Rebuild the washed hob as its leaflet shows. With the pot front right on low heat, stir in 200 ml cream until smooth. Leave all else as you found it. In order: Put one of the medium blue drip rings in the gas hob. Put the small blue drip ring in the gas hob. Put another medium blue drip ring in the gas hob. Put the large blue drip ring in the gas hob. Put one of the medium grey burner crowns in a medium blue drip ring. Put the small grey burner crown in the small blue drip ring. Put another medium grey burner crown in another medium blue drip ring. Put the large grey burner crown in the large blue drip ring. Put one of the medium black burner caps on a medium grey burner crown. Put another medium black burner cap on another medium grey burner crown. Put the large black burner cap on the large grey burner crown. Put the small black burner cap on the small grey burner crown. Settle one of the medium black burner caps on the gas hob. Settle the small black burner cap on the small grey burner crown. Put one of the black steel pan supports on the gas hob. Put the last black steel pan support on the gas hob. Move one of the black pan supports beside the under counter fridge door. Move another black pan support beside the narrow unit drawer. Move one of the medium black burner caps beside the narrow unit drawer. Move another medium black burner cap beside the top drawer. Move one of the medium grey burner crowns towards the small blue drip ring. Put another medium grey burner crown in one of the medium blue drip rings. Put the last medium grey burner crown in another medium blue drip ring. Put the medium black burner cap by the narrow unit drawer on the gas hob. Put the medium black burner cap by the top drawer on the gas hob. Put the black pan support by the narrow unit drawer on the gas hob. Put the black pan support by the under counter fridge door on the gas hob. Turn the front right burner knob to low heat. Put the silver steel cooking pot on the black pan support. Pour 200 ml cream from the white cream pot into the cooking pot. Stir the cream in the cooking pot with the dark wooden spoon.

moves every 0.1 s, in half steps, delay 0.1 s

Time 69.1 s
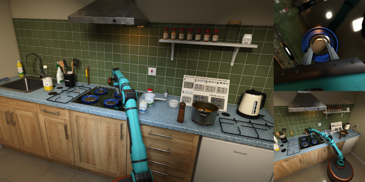C521 R462679692516598492456500410047

R500506498500500500510
hold
hold
hold
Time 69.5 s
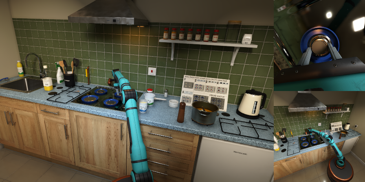C521 R462681692516598492456500410057

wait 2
R499482498
R499466496500502500500
R513446491502508500500
R534432480502516500500
R571424464502530500500
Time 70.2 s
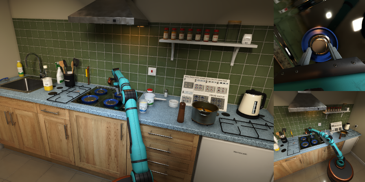C521 R462677692516598492455500411057

R604422448501542502500
R628420435501552502500
R642420429503556503525
R644418427504558501500
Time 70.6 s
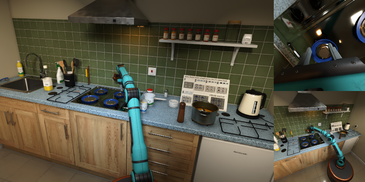C521 R476666686513599490438500422057

R646420428504558501500
R648422428502558500500
R651426427502560500500
R651432425502560500500
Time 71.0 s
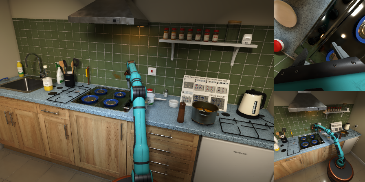C521 R499653674508599488416501446082

R653440423504560501500
R656448422504560501500
R660456421502560499500
R662464421503560497500
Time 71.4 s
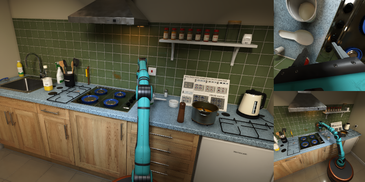C521 R524644663503599488403500477082

R662474421503558497500
R664480422503558497500
R664488422503558497500
R664492422503558495500
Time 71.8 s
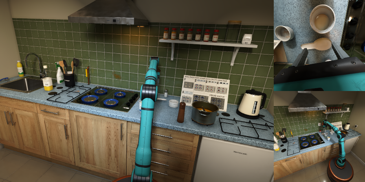C521 R550639650500599489401501510082

R664496422503558495500
R665496420501558494500
R666498422501558496500
R666498422501558496500
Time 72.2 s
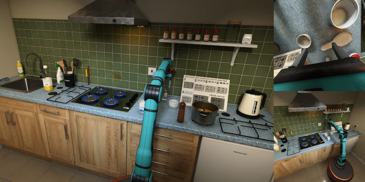C521 R576638638498600491409502542082

R668498423503558497500
R667498420503558495500
R666498422503558495500
R666498422501558494500
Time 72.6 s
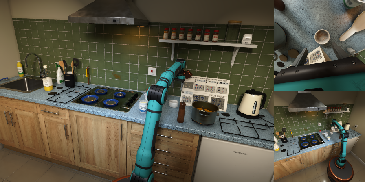C521 R603638626496600493428502569082

R666498422501558496500
R666498422501560496500
R668498423503558497500
R668500423503558497500
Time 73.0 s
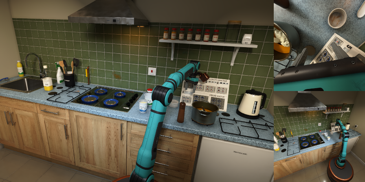C521 R630638614496600496455502589082

R666500424501558494500
R666508424501560494500
R661518425501564494500
R649548432501568496500
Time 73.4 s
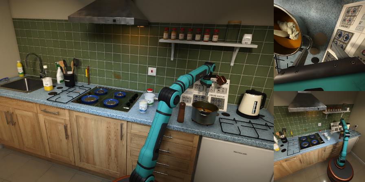C521 R656638602497600499486501599082

R628580442501572496500
R593604459499566496500
R558612473499556496500
R528596486499542496500
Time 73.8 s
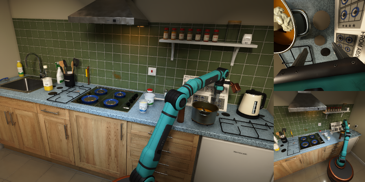C521 R678649592498600501525500597082

R512572495499528496500
R502542499
hold
hold
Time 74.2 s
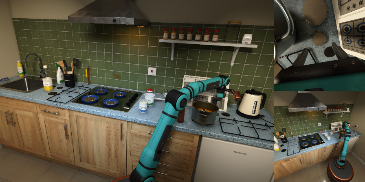C521 R682662590500600500543500590082

hold
R498496500500500500500
hold
R496504501
R496516501
R493536502
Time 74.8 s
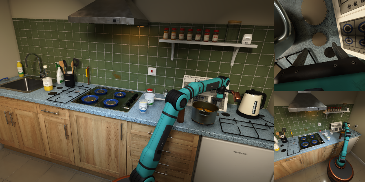C521 R682663590500600500544500590082

R495556505500502500500
R493568504
R495566505
R495556503
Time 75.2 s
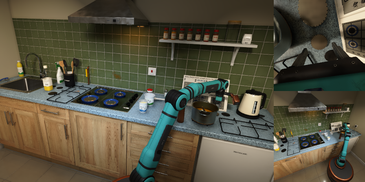C521 R682671591500600500544500590082

R496546501
R496534499
hold
hold
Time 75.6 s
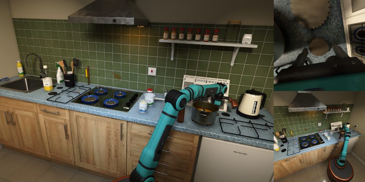C521 R681680591500600500545500589082

hold
R498498500500500500460
R498498500500500500460
R498496500500500500460
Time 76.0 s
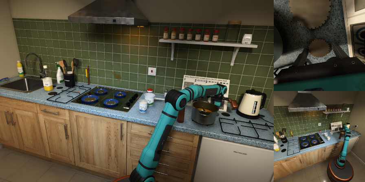C521 R681681591500600500545500589069

R498496500500500500490
R496496499500500500490
R496496499500500500490
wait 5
R498498501
R496496501
R495496503
R496496501
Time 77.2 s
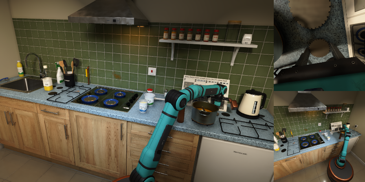C521 R681681591500600500545500589066

hold
hold
R498482500
R495464503
R489440512
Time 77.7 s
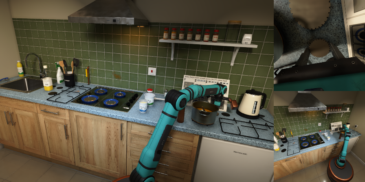C521 R681680591500600500545500589066

R477420525500498500500
R461402550500496500500
R443388570500494500500
R422384588500494500500
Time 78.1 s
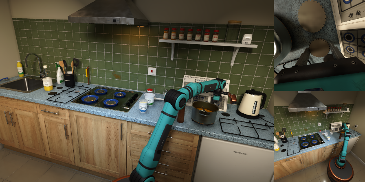C521 R678668596500600500544500590066

R402386593500494500500
R377404587500492500500
R355426577500492500500
R334452561500492500500
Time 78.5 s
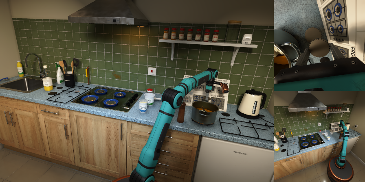C521 R662651610500600500540500592066

R323474548502494500500
R318488541502492500500
R316496536
R316498536500492502500
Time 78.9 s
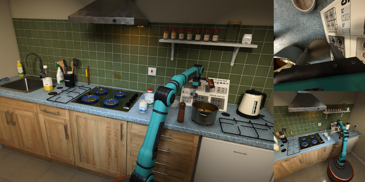C521 R634647619501600500537500593066

R316498536500494502500
R316498536500492502500
R316498536
R316498534501492502500
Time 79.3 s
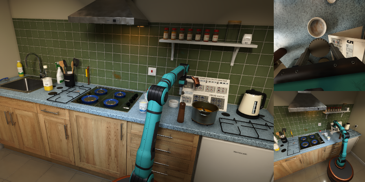C521 R605647625501600499533500594066

R318498535501492502500
R318498535
R318500535500494502500
R316500536500494502500
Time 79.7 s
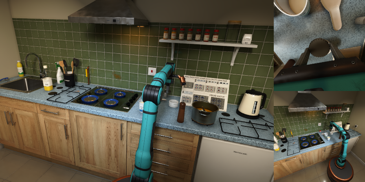C521 R576647631500600500530500596066

R316498534500492502500
R316498534502492500500
R318498535501492502500
R318498535501492502500
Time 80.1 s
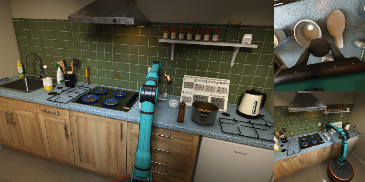C521 R546647637501600500526500597066

R318498536
R318498535500494502500
R318498535501494502500
R318500535501492502500
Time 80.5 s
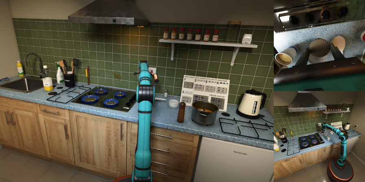C521 R517646643501600500522500597066

R318500536501492502500
R316500534500492502500
R317504532500494502500
R318516518500494502500
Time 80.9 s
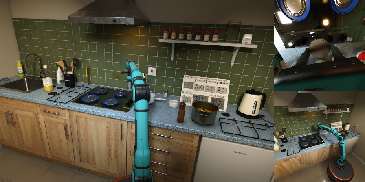C521 R488647649501600500518500598066

R322532501501492502500
R333556474501492502500
R348576456501492502500
R372584445500494502500
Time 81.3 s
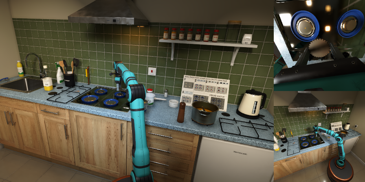C521 R460653649500600500514500599066

R396582445500494502500
R430570458
R459556473
R483536487
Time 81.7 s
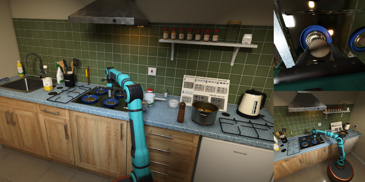C521 R444666642500600500511500599066

R495518495500500500500
hold
hold
hold
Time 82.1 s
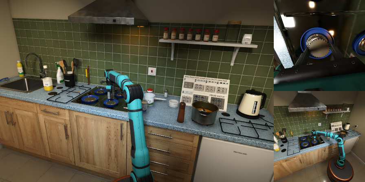C521 R443669641500600500511500599066

hold
hold
R501496496
R503496495
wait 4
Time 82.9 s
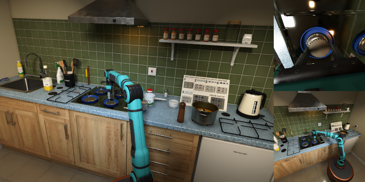C521 R443669641500600500511500599066

R503506495
R506516491
R510530486
R512540485
R510542484
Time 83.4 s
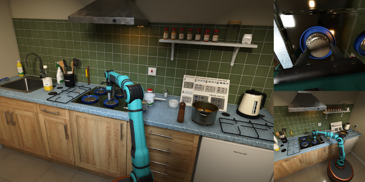C521 R444672640500600500511500599066

R509538488
R504530493502498499500
R503524495
R501514496
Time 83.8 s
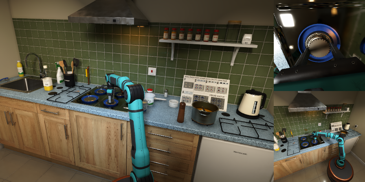C521 R445679638500600500511500599066

R501506496500500500510
hold
R500498498
hold
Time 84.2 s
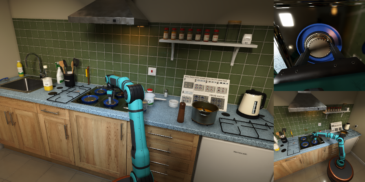C521 R445681638500600500511500599066

hold
hold
hold
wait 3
R501482496
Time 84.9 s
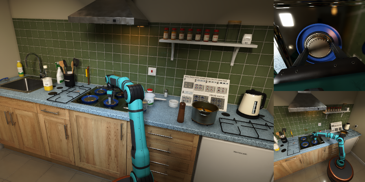C521 R445681638500600500511500599076

R505466497
R524446494500502498500
R552438490499504496500
R594434487498508491500
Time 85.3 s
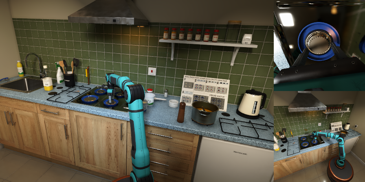C521 R447676638501600500511500599076

R631438481497510489500
R657440476498512485500
R672440473496512484528
R678440473496512483500
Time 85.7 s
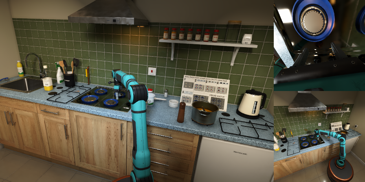C521 R467666635507600498516501599078

R680438473496514483500
R680438473497514481500
R680438473497514481500
R680440473496514483500
